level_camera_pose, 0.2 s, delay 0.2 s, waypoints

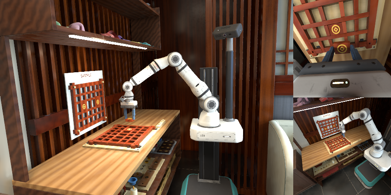R -138 369 1471, 0 100 1, -92 0 40, 52. Base. Camera 455, -1 15 99, 100 5 0
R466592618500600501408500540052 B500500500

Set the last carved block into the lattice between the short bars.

R456593580500600500409501540042
